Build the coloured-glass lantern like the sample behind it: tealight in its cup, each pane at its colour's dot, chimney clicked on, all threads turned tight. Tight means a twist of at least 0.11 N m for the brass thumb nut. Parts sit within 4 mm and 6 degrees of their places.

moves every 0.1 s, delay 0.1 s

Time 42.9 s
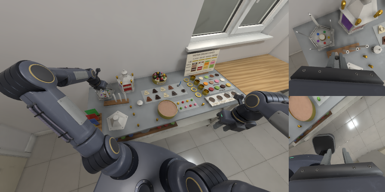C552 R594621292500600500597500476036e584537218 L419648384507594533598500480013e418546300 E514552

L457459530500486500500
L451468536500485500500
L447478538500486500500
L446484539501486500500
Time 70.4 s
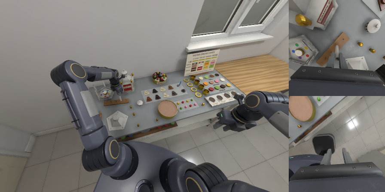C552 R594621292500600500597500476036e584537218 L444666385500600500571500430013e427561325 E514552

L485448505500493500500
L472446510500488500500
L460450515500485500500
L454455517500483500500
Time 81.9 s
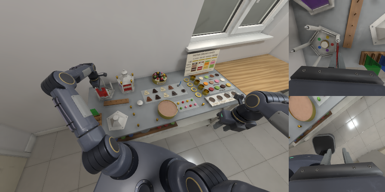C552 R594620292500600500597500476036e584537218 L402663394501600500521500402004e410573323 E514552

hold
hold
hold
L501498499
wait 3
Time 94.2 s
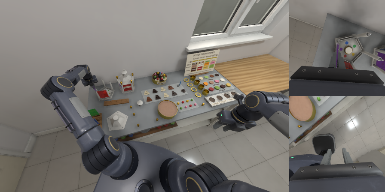C552 R594621292500600500597500476036e584537218 L384665403491599514586501551004e405579322 E514552

L500498499
hold
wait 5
L500501499
L501504499
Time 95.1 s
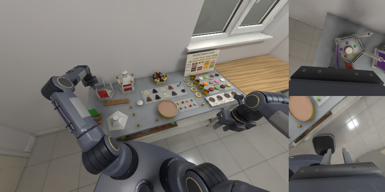C552 R594621292500600500597500476036e584537218 L384665403490599514586501551004e404579322 E514552

L501508499
L501510499
L500510499
L500509499
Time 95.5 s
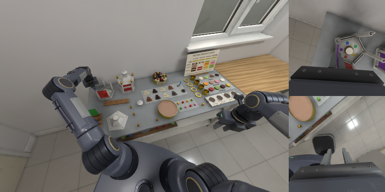C552 R594621292500600500597500476036e584537218 L385668403490599514586501551004e404581323 E514552

L500505499
hold
hold
L500499499500500500521
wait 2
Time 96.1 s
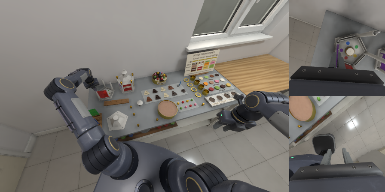C552 R594621292500600500597500476036e584537218 L384671403491599514586501550004e404582324 E514552

hold
hold
hold
L501497499
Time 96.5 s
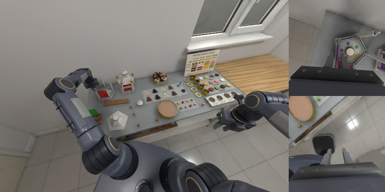C552 R594621292500600500597500476036e584537218 L384671403491599514586501550025e404582324 E514552

L501492499
L501484499
L501470499
L501459497500501500500
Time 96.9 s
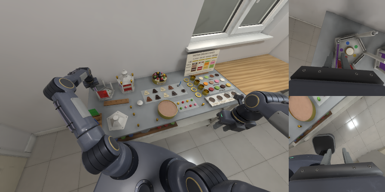C552 R594621292500600500597500476036e584537218 L384669403491599514586501550025e404581323 E514552

L503458486500507500500
L506466472499514499500e493471471
L509477454498523499500
L512487440497531499500
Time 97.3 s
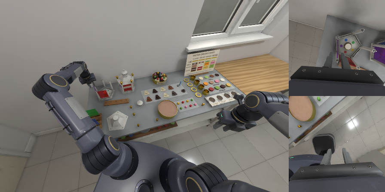C552 R594621292500600500597500476036e584537218 L385654398492599515591501542025e404570316 E514552

L514495433496537499500
L515498432496540499500
L515500431495543500500
L514500432495544501500e506476458
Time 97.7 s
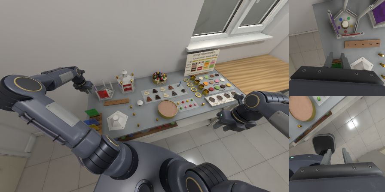C552 R594621292500600500597500476036e584537218 L391650372500599512600501494025e402556296 E514552

L513500432495545501500
L513500431496545502500
L513499433497542502500
L513500434497539502500
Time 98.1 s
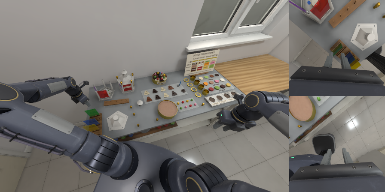C552 R594621292500600500597500476036e584537219 L396651345503600505577501437025e407546280 E514552

L512505436497535502500
L510510443498529502500
L507516458498521502500
L504519477499513501500
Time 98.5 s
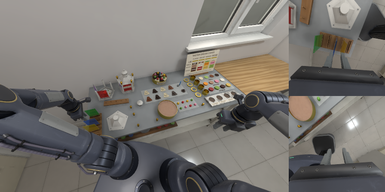C552 R594621292500600500597500476036e584537219 L400653319501600501538501408025e423536272 E514552

L501518490499507500500
L500512497
L500506500
hold
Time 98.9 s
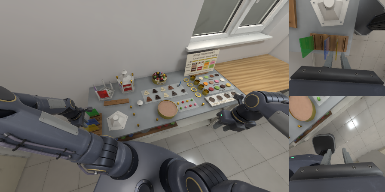C552 R594621292500600500597500476036e584537219 L401659313500600500526500404025e420537272 E514552

hold
hold
hold
hold
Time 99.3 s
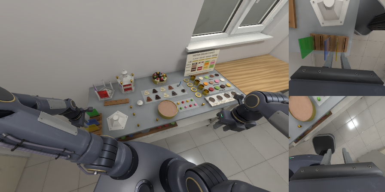C552 R594621292500600500597500476036e584537219 L401660313500600500527500404025e419537272 E514552

hold
hold
L499500500
hold
L500500499
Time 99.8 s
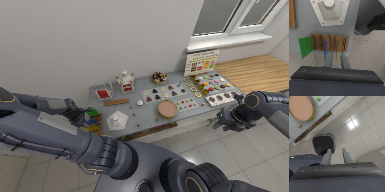C552 R594621292500600500597500476036e584537219 L401660314500600500527500404025e419537272 E514552

hold
L500501499
L500505500
L501512500
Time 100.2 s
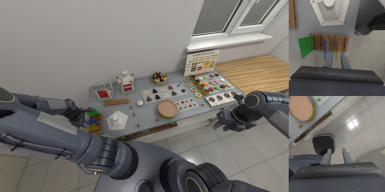C552 R594621292500600500597500476036e584537219 L401661313500600500527500404025e419537272 E514552

L501519500
L501524500501500500476
L500522500e477515504
L501515500e484512503
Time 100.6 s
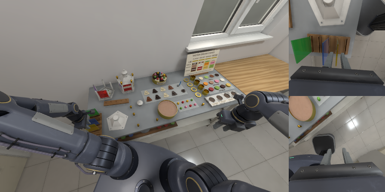C552 R594621292500600500597500476036e584537219 L401669314500600501527500404025e411542274 E514552

L500506500
hold
L500500499
hold
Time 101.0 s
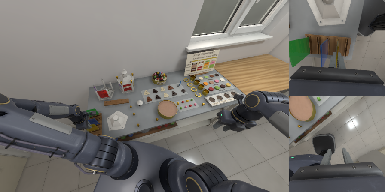C552 R594621292500600500597500476036e584537219 L401671314500600501527501404004e407545275 E514552

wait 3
L500493500
L500483500500499501500
L500467500500498501500
L500454501500496500500
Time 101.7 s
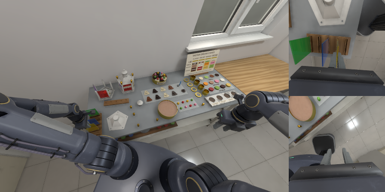C552 R594620292500600500597500476036e584537219 L402667314500600500528500404004e410543274 E514552

L501443507500491500500
L503438516500487500500
L506440528500484500500
L508445540500482499500
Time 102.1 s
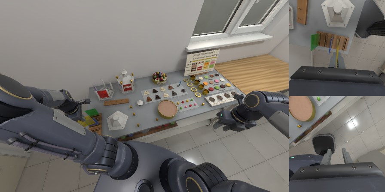C552 R594621292500600500597500476036e584537219 L402644318499600500540501409004e433532272 E514552

L508456550500479499500
L508468557500478500500
L509478562501477500500e428527508
L509487563501478500500e424538521
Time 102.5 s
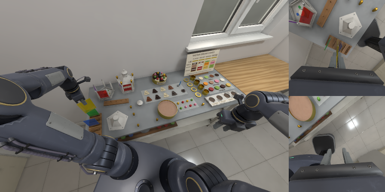C552 R594621292500600500597500476036e584537219 L406627339499600499565500424004e430533272 E514552

L509493564502477500500e437543539
L512499566501477500500
L512501567501477500500
L513502567501477500500
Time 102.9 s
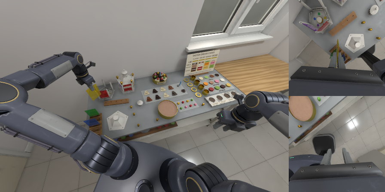C552 R594621292500600500597500476036e584537219 L409625362500600500583500445004e405549286 E514552

L512501566501479500500
L512502567501480501500e515539565
L511507565501482501500
L509513559501485500500
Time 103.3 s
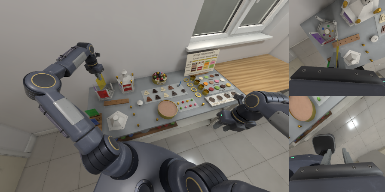C552 R594621292500600500597500476036e584537218 L415626393499600499597501475004e406565312 E514552

L506518542501489500500
L503521523501493500500
L500518509
L500514503501499500500
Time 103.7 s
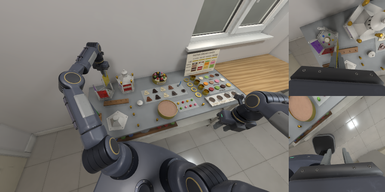C552 R594620292500600500597500476036e584537218 L417635408499600499599500489004e415578330 E514552

L500507500
hold
hold
hold
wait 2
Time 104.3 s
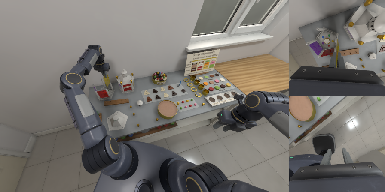C552 R594620292500600500597500476036e584537218 L417638409499600500599501489004e415580331 E514552

L500498498
hold
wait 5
L501504499
L501511498
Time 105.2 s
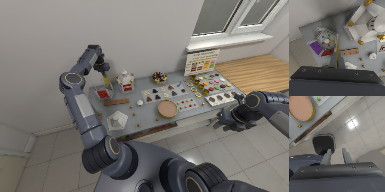C552 R594620292500600500597500476036e584537218 L417638409499600500599501489004e415580331 E514552

L500521498501499500500
L499528497
L497533498e491514501
L495536499e492518503
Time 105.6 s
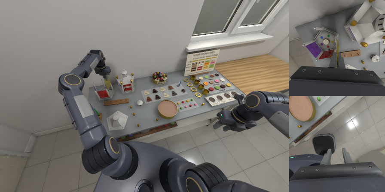C552 R594620292500600500597500476036e584537218 L417647409499600501600501490004e413582330 E514552

L495536500e494519504
L496533499e495517504
L498526499
L500516499
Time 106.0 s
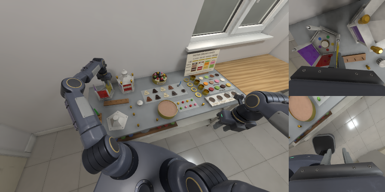C552 R594621292500600500597500476036e584538218 L415662409499600500600501490004e410589331 E514552

L500507499
hold
hold
hold
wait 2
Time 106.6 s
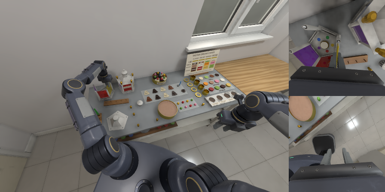C552 R594621292500600500597500476036e584537218 L415665409499600501600501490004e410591332 E514552

hold
L501501499
L501504499
L501508499
L501510499
L501510498
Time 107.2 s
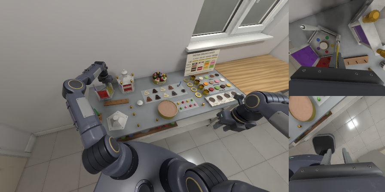C552 R594621292500600500597500476036e584537218 L416668409499600501600501490004e410592332 E514552

L501508499
L500505499
hold
hold
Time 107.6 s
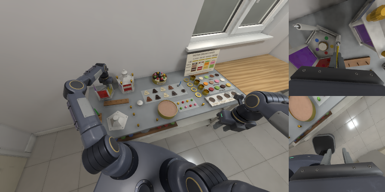C552 R594621292500600500597500476036e584537218 L416671409499600501600501490004e410594333 E514552

hold
L501499499500500500521
hold
hold
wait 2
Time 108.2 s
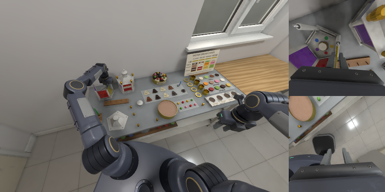C552 R594621292500600500597500476036e584537218 L416671409499600501600501490015e410594333 E514552

hold
L500495499
L500489499
L500478499
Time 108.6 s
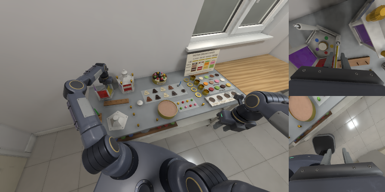C552 R594621292500600500597500476036e584537218 L416670409499600500600501490025e410594332 E514552

L500466499
L499459493500502500500
L497461482501507500500
L493470465502512500500e476469466
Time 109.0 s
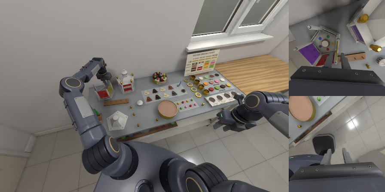C552 R594621292500600500597500476036e584537218 L415657407500600501599501488025e410587330 E514552

L489482450502517499500
L488491440502522499500
L488496435503526498500
L489498435503528498500e479472440
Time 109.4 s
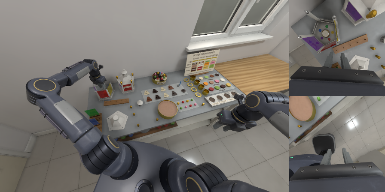C552 R594620292500600500597500476036e584537218 L411650387501600504593501463025e399573313 E514552

L488499435503529497500e484476439
L488499435503530497500e491478441
L488499435502530497500e497479442
L489499434502529497500e502481443
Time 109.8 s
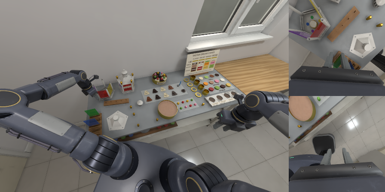C552 R594621292500600500597500476036e584537218 L406650361507599508570501429025e393562288 E514552

L489499434502527496500e505484444
L489502436501524496500e507488448
L489507442500520497500e505495455
L491513453500516498500
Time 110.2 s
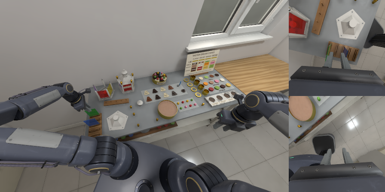C552 R594621292500600500597500476036e584537219 L401651335514599507540500408025e395555266 E514552

L494518469500511498500
L497518486500506499500
L499515495
L500509499
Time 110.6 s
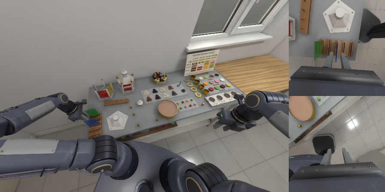C552 R594620292500600500597500476036e584537219 L399657324517598505527500404025e394557256 E514552

hold
L500500500
hold
hold
hold
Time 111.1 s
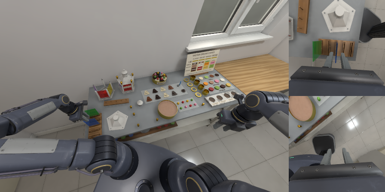C552 R594620292500600500597500476036e584537219 L399659324517598505527500404025e392558256 E514552

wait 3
L500500500
hold
hold
L501499500
L501500500
L501506500
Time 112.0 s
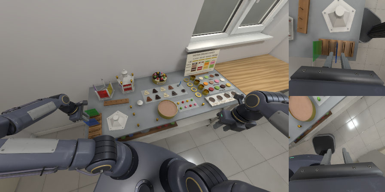C552 R594620292500600500597500476036e584537219 L399659324517598505527500404025e392558257 E514552

L501513500
L500520500
L500524500500500500476
L500522500
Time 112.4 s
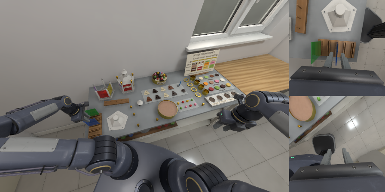C552 R594620292500600500597500476036e584537219 L399664325517598505527500404025e390561258 E514552

L500515499
L500508499
hold
hold
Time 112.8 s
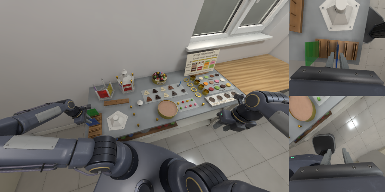C552 R594620292500600500597500476036e584537218 L399671325517598505527500404018e387565261 E514552

hold
hold
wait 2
L501491500
L500481500
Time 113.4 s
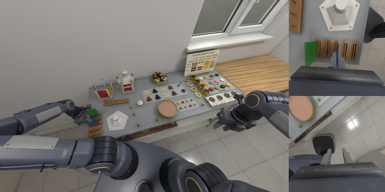C552 R594620292500600500597500476036e584537219 L399671325517598504527500404004e387565261 E514552

L496466502e513483490
L490453505e516480488
L478447512e513485493
L466447519e506494501
